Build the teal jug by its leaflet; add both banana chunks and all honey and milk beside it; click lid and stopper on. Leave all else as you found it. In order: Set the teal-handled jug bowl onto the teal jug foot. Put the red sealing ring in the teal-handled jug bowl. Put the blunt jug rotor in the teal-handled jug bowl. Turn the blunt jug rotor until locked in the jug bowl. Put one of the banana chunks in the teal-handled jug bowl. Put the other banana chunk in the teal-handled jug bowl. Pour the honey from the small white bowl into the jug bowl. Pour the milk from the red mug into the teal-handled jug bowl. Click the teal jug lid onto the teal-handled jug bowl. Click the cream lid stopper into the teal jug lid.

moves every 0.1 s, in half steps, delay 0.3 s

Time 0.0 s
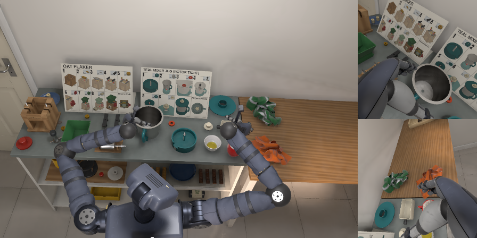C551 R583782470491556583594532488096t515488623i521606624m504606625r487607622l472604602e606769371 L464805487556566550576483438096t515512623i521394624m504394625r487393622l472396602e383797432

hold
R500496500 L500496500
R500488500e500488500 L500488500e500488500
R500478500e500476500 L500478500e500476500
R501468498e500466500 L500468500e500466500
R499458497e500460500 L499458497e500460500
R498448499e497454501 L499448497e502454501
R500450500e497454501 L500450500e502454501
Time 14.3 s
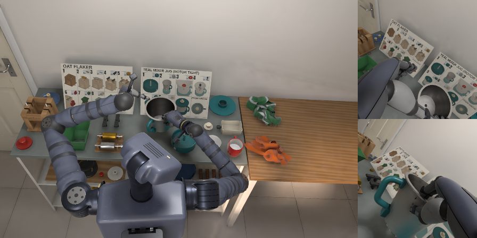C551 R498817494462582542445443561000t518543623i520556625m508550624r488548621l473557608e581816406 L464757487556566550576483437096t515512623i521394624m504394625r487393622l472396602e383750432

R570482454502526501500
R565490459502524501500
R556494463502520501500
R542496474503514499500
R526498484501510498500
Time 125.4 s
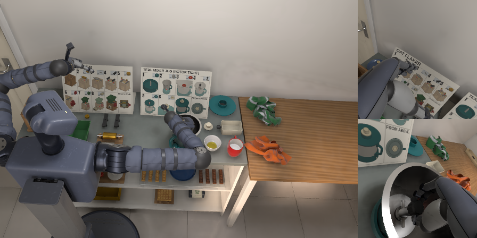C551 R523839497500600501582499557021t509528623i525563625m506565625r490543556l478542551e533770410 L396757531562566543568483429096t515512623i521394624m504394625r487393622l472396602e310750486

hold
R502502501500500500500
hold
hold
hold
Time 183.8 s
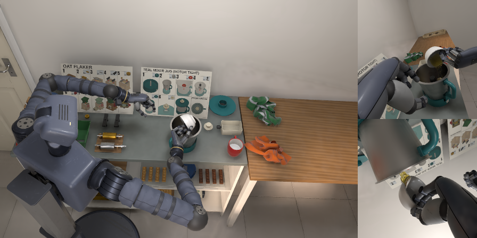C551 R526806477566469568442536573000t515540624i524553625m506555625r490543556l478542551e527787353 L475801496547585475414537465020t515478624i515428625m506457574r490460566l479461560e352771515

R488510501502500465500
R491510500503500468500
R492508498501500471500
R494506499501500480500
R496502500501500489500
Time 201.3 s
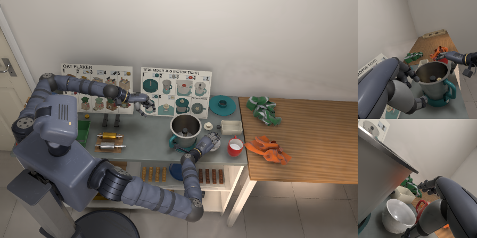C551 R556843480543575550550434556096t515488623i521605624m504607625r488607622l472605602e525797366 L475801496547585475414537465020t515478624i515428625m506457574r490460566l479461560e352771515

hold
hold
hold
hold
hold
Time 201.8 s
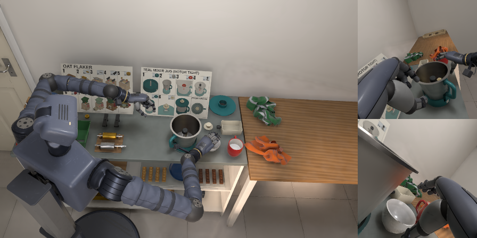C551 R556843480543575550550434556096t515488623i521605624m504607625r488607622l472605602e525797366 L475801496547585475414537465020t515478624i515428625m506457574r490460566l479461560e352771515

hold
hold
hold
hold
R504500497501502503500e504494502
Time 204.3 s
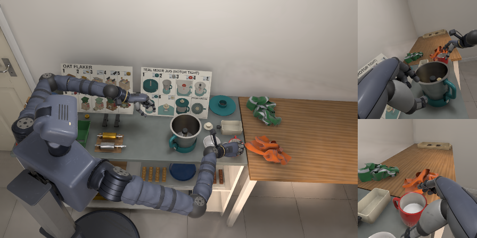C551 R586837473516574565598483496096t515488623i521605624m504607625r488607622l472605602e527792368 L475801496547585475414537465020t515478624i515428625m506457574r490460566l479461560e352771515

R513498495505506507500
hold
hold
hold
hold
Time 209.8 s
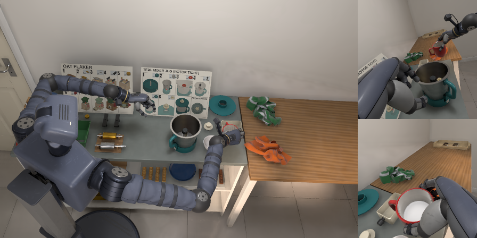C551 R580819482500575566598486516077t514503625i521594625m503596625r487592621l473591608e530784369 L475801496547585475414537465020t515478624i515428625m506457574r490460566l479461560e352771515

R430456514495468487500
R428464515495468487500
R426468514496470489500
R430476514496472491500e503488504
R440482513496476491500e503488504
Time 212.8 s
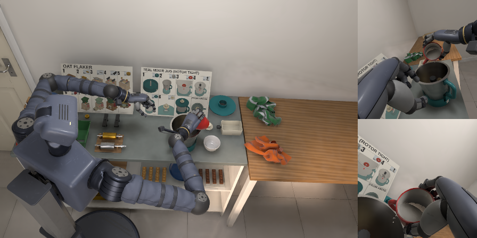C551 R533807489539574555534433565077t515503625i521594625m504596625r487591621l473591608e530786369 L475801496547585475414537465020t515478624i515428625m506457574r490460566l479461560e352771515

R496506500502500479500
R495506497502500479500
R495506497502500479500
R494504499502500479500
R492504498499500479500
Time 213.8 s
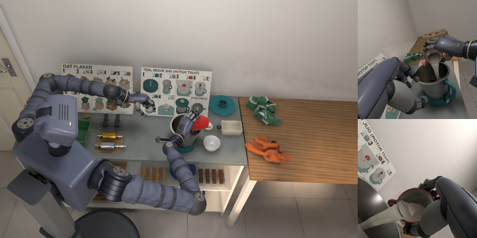C551 R532811489564553556506424565077t515503625i521594625m504596625r487591622l473591608e527793371 L475801496547585475414537465020t515478624i515428625m506457574r490460566l479461560e352771515

R489502499503500472500
R487504498502500470500
R485502499500500469500e498506508
R487500500501500467500e497506510
R487500500503500468500e496508507
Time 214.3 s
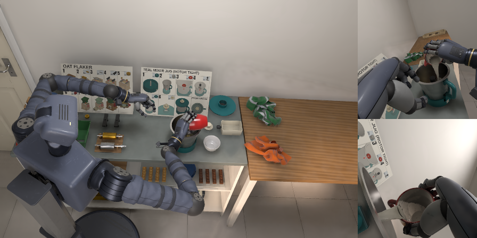C551 R530812489575535557487424563077t515503624i521594625m505596625r488591621l473591608e526797372 L475801496547585475414537465020t515478624i515428625m506457574r490460566l479461560e352771515

R487502498501500471500
R492500498501500476500
R494500499501500485500
R496500500500500491500
hold
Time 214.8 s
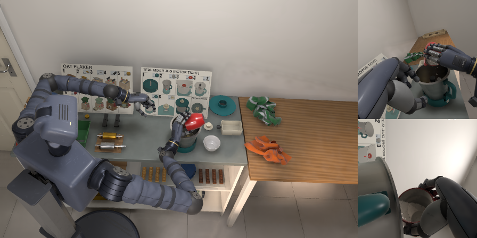C551 R527812489581513557467430563077t515503624i521594625m505596625r488591621l473591608e525799374 L475801496547585475414537465020t515478624i515428625m506457574r490460566l479461560e352771515

hold
hold
hold
hold
hold
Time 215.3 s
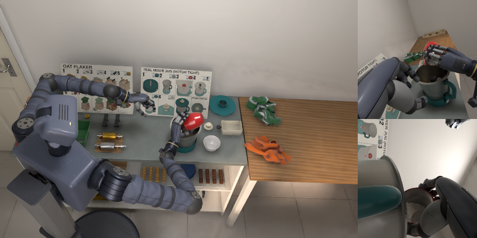C551 R526812489582504557460433563077t515503624i522594625m505596625r488591621l473591608e524800374 L475801496547585475414537465020t515478624i515428625m506457574r490460566l479461560e352771515

hold
hold
hold
hold
hold
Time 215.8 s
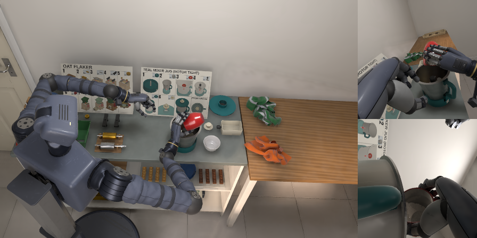C551 R526812489582504557460433563077t515503624i522594625m505596625r488591621l473591608e524800374 L475801496547585475414537465020t515478624i515428625m506457574r490460566l479461560e352771515

hold
hold
hold
hold
hold
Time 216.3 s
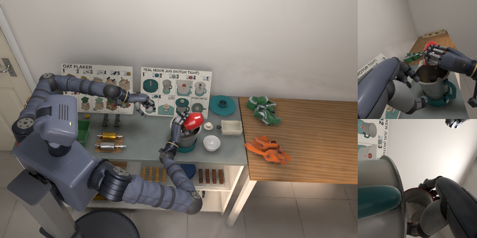C551 R526812489582504557460433563077t515503624i522594625m505596625r488591621l473591608e524800374 L475801496547585475414537465020t515478624i515428625m506457574r490460566l479461560e352771515

hold
R501498498501500503500
R503498499500500509500
R505496498500500518500
R509494500501500525500
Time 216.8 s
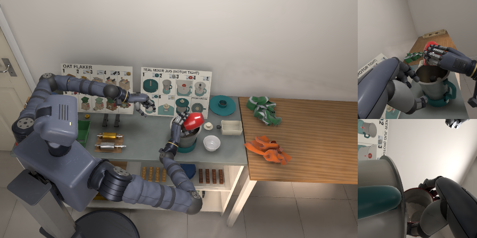C551 R526812489582504557460433563077t515503624i522594625m505596625r488591621l473591608e524800374 L475801496547585475414537465020t515478624i515428625m506457574r490460566l479461560e352771515

R511496501500500531500
R512494499499500533500
R514494498498500535500
R513492500498500535500
R512490499500500536500
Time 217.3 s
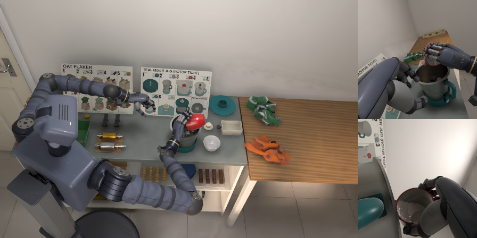C551 R528812489580520557474427563077t515503624i522594625m505596625r488591621l473591608e525799373 L475801496547585475414537465020t515478624i515428625m506457574r490460566l479461560e352771515

R507488499500500536500e510478494
R507488499498500535500e511474496
R507486499498500535500
R507484499499500533500
R504482500499500533500
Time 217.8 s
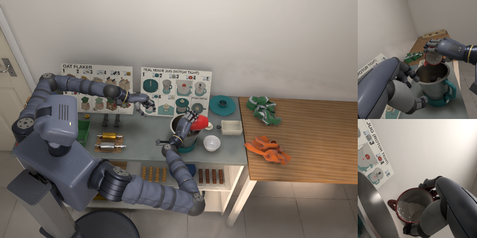C551 R532811489568547557501423564077t515503624i521594625m505596625r488591621l473591608e527794371 L475801496547585475414537465020t515478624i515428625m506457574r490460566l479461560e352771515

R504482500498500535500
R507480499500500536500
R507482499500500536500
R510480498498500535500
R514480498498500535500
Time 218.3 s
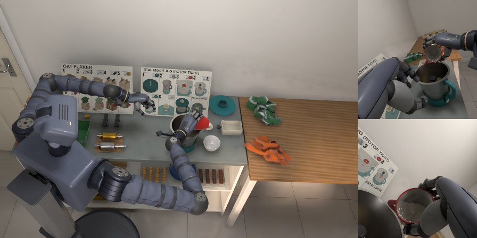C551 R533808489548568556526429565077t515503624i521594625m505596625r488591621l473591608e529789369 L475801496547585475414537465020t515478624i515428625m506457574r490460566l479461560e352771515

R518480500498500535500
R522482500498500535500
R525484499499500533500
R522484500501500534500
R522484500500500536500e505474498
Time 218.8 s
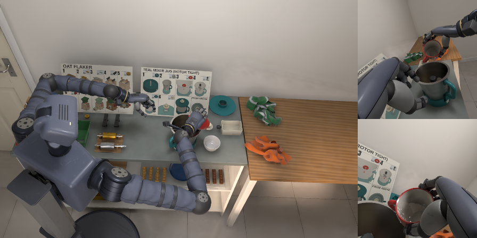C551 R535805489524580555547441566077t514503624i521594625m505596625r488591621l473591608e531782368 L475801496547585475414537465020t515478624i515428625m506457574r490460566l479461560e352771515

R528488498499502533500
R536490495501506530500t504554487
R547494490503514526500
R563498486505520522500
R575508484506526519500
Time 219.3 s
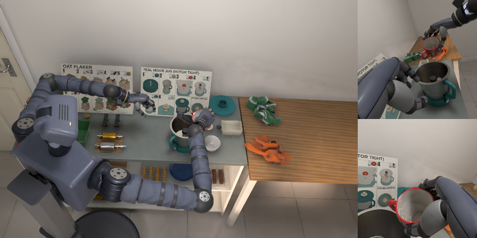C551 R541801490495584554564461566077t514503624i521594625m505596625r488591621l473591608e532776367 L475801496547585475414537465020t515478624i515428625m506457574r490460566l479461560e352771515

R581516480506532514500
R581526480505534512500
R578534483505534512500
R571546484507534513500
R566554484507534513500e497520514
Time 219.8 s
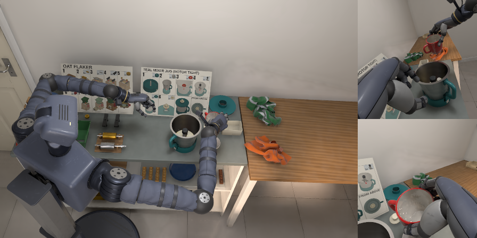C551 R560803486488579560584476549077t514503624i521594625m505596625r488591621l473591608e532777366 L475801496547585475414537465020t515478624i515428625m506457574r490460566l479461560e352771515

R561562486505532512500e496522518
R555566489505532512500
R548572488505534512500
R543576490505534512500
R536576491505530512500
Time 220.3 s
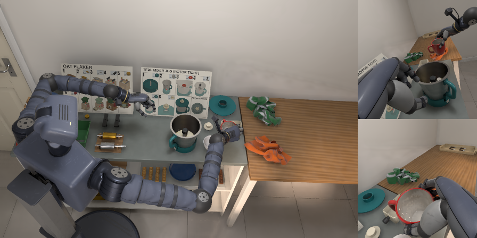C551 R580816482498575567597486518077t514503624i521594625m505596625r488591621l473591608e531782369 L475801496547585475414537465020t515478624i515428625m506457574r490460566l479461560e352771515

R530576493506526510500
R521568495504520506500t505554487m499483499e487530531
R511558496502514505500e489522526
R504540497
R499528497
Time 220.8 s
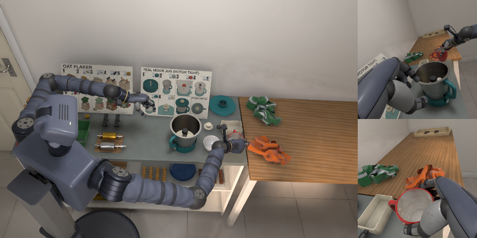C551 R592838480510571570599498489077t514503624i521594625m505596625r488591621l473591608e527794377 L475801496547585475414537465020t515478624i515428625m506457574r490460566l479461560e352771515

R498514499
R498506499t502542494i499476500m500487500r500494500
R500500500t500515500i500492501m500496500r500498500
Rt500499500i500501500m500501500r500501500l500501500
Rt500498500i500502500m500502500r501502500l500502499
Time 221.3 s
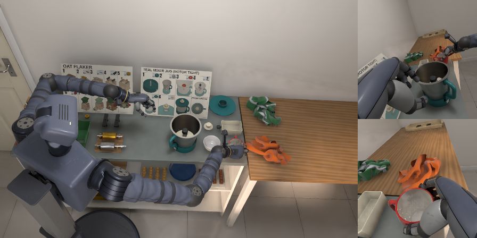C551 R594849479512571570599500483077t515503625i521594625m504596625r488591621l473591608e525798382 L475801496547585475414537465020t515478624i515428625m506457574r490460566l479461560e352771515

R498500499t500498500i500503500m500503500r501504500l500503499
Rt501497500i500504500m500504500r500505500l500505498
Rt501487498i500507499m500508500r500511500l500508497
Rt500487498i500507499l500509496
Rt500492498i500505499r500507500l499508496
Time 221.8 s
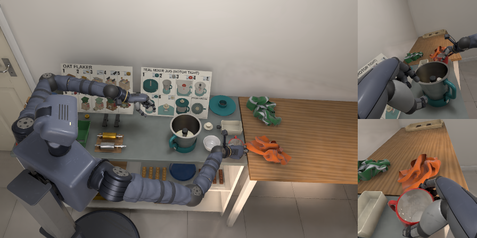C551 R594849479512571570598500483083t515499624i521597625m504598625r488594621l473592608e525798382 L475801496547585475414537465020t515478624i515428625m506457574r490460566l479461560e352771515

Rt500499500r500504500l499506497
hold
hold
hold
hold
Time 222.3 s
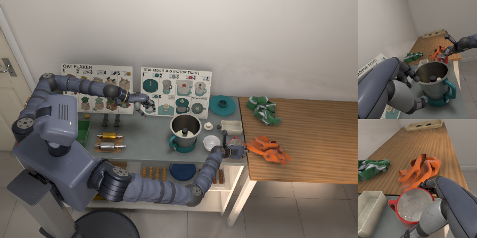C551 R594849479512571570598500483096t515487622i521606624m503606625r488606622l472604603e525798382 L475801496547585475414537465020t515478624i515428625m506457574r490460566l479461560e352771515

hold
hold
R499490497
R498480490
R499462479
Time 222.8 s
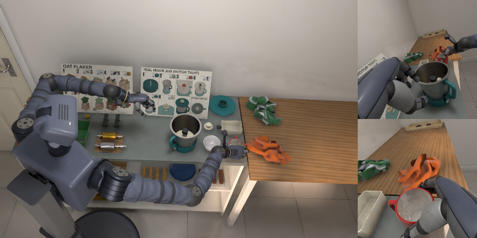C551 R594849479512571570598500483096t515487623i521606624m503606625r488607622l472605602e525798382 L475801496547585475414537465020t515478624i515428625m506457574r490460566l479461560e352771515

R501446471
R514432462
R529428459
R548430457e516454472
R562438457e513458482
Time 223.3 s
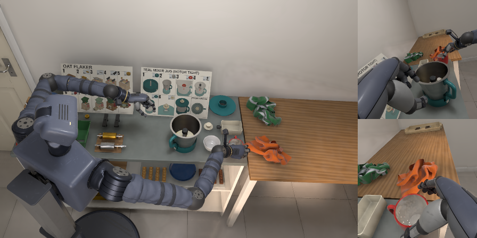C551 R594843476512571569598500482096t515487623i521606624m503606625r488607622l472605602e527795376 L475801496547585475414537465020t515478624i515428625m506457574r490460566l479461560e352771515

R564444461e512466495
R557452466
R544464475
R526478484
R513490493
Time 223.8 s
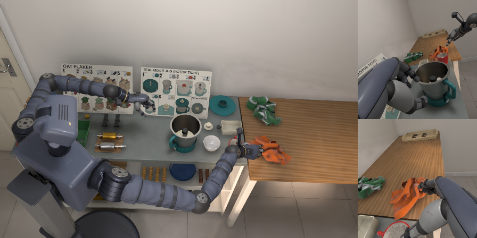C551 R608824464512571570598500483096t515487623i521606624m503606625r488607622l472605602e530784369 L475801496547585475414537465020t515478624i515428625m506457574r490460566l479461560e352771515

R504496497
hold
hold
hold
B500500495
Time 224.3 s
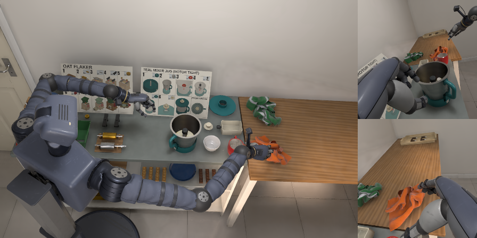C551 R614818459512571570599500483096t515487623i521606624m503606625r488607622l472605602e531781369 L475801496547585475414537465020t515478624i515428625m506457574r490460566l479461560e352771515

B500500487
B500500477
R502500496 B500500468
R503500495 B500500459
L502500496 B500500452
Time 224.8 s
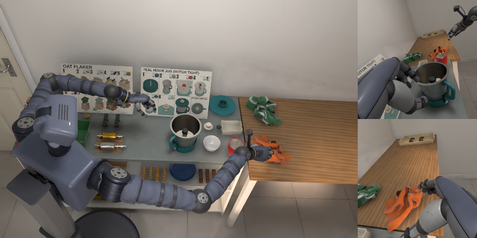C551 R615818456513571569598500481096t515487623i521606624m503606625r488607622l472605602e531781367 L477801495547585474413537467020t515478624i515428625m506457574r490460566l479461560e354771516

B500500445
R499500497 L501498498 B500500438
B500500433
B500500429
B500500425
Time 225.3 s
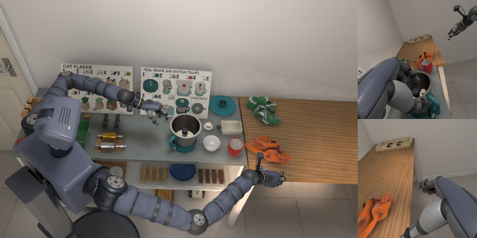C551 R624818418525571566594500465096t515487623i521606624m503606625r488607622l472605602e525781344 L493801480542585467409537482020t515478624i515428625m506457574r490460566l479461560e376771520

R499498497 B500500422
B500500421
L498500499 B500500421
B500500421
B500500423
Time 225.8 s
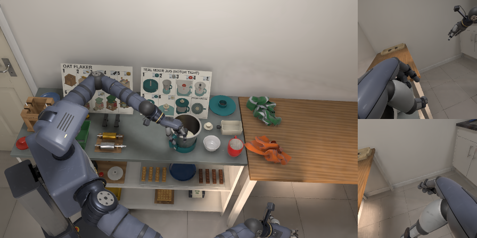C551 R623818352542571557580500440096t515487623i521606624m503606625r488607622l472605602e507781309 L515801448531585457408537508020t515478624i515428625m506457574r490460566l479461560e413771520

B500500426
B500500431
B500500436
B500500441
R501500503 B500500448
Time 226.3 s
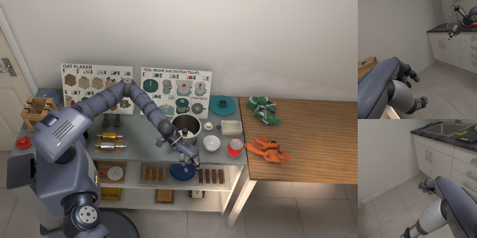C551 R604818292556571543561500421096t515487623i521606624m503606625r488607622l472605602e479781279 L526801413518585450413537532020t515478624i515428625m506457574r490460566l479461560e451771508

R501500503 B500500456
L501500503 B500500464
R500498504 B500500472
R502498505 L500500504 B500500482
B500500491
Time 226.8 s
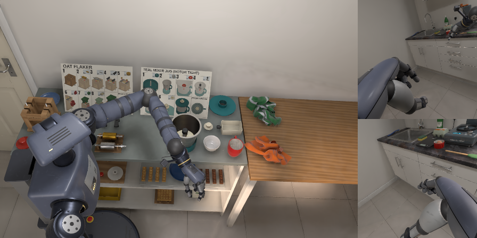C551 R576818247564571529542500409096t515487623i521606624m503606625r488607622l472605602e453781264 L528801382506585447423537551020t515478624i515428625m506457574r490460566l479461560e476771493

R503498504 L500500504 B502500498
B509500500
L502500501 B518500501
B526500501
B534500500
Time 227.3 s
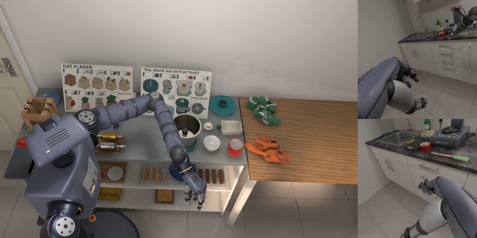C551 R565818233566571524534500406096t515487623i521606624m503606625r488607622l472605602e446781260 L527801373502585447427537557020t515478624i515428625m506457574r490460566l479461560e482771488

B541500500
B548500500
B554500500
B558500499
B562500499
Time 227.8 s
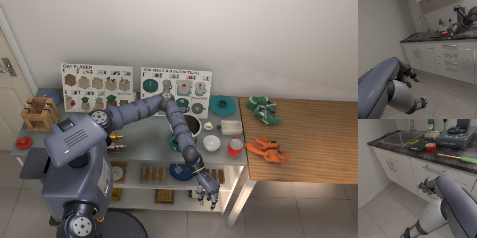C551 R581818233566571524534500406096t515487623i521606624m503606625r488607622l472605602e462781260 L543801372502585447427537557020t515478624i515428625m506457574r490460566l479461560e498771488

B565500499
B567500500
B567500500
B567500499
B565500499
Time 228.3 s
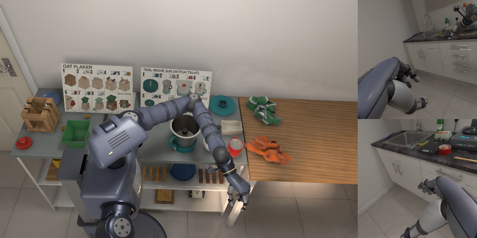C551 R614818233566571524534500406096t515487623i521606624m503606625r488607622l472605602e494781260 L576801372502585447427537557020t515478624i515428625m506457574r490460566l479461560e531771487

B562500500
B558500500
B553500499
B546500499
B540500500
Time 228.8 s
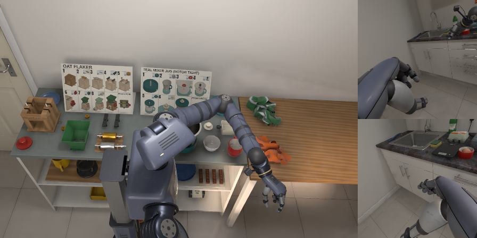C551 R648818232566571524534500406096t515487623i521606624m503606625r488607622l472605602e531781259 L610801371502585447427537557020t515478624i515428625m506457574r490460566l479461560e568771487

B533500500
B525500500
B516500500
B507500500
B502500502
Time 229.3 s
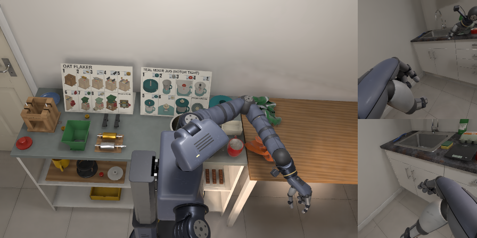C551 R674818231566571524534500406096t515487623i521606624m503606625r488607622l472605602e555781258 L637801370501585447427537558020t515478624i515428625m506457574r490460566l479461560e593771486

B500500508
B499500515
B499500522
R504502504 B499500528
L500500504 B499500535
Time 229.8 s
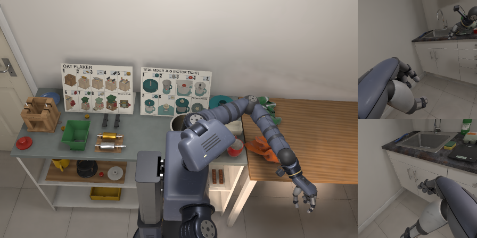C551 R681818232566571525535500406096t515487623i521606624m503606625r488607622l472605602e561781259 L642801371502585447427537557020t515478624i515428625m506457574r490460566l479461560e597771487

R501498503 B499500541
B499500546
B499500551
B499500557
R501498503 B499500562
